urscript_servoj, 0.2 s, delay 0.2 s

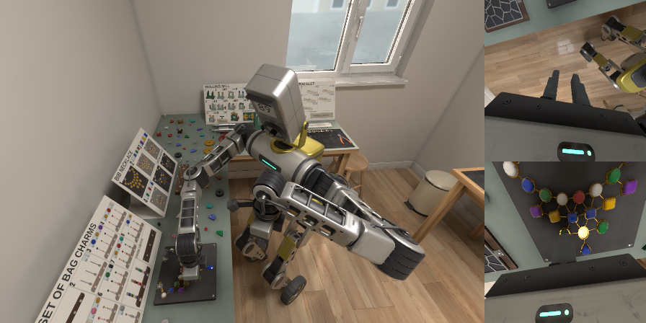R joints 75 -3 -82 56 -107 89 93, 505 50 45, 0 0 -100, -57 -82 0, 0. L joints 123 55 -89 115 120 -106 4, 340 212 318, 0 -1 -100, -87 -49 1, 24. Torso joints 381. Base. Camera 601 447 877, -49 -61 -63, -78 63 -1
servoj([1.3166, -0.0606, -1.4242, 0.9702, -1.8668, 1.5585, 1.6171]) # right
rq_move(255) # right
servoj([2.1417, 0.9563, -1.5566, 2.0062, 2.0930, -1.8492, 0.0694]) # left
rq_move(199) # left
set_torso([0.381])
set_base([0.000, 0.000, 0.0000])

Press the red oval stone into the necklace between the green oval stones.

servoj([1.3618, 0.0006, -1.3928, 1.0914, -1.8338, 1.6280, 1.6852]) # right
rq_move(209) # right
servoj([2.1406, 0.9556, -1.5574, 2.0079, 2.0919, -1.8475, 0.0707]) # left
set_base([0.000, 0.000, 0.0002])
